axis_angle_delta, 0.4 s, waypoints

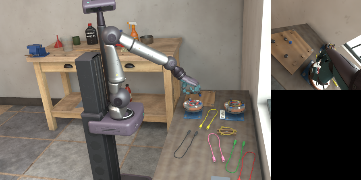R 430 166 89, 0 0 -100, 96 26 0, 9, tips 18 30 106, 18 64 108, 7 44 74, -10 41 65, -21 39 58. Base. Camera 662 -1427 829, -31 87 -39, 95 29 -10

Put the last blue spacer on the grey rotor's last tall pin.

position: 2.3 11.6 -0.2; rotation: 0.00 -0.01 -1.00 21.3; thumb: 0.0 0.0 -0.1; index: 0.0 -0.1 0.0; middle: 0.0 0.0 0.0; ring: 0.0 0.0 0.1; little: 0.0 0.0 0.0
base: 0.0 0.0 0.0
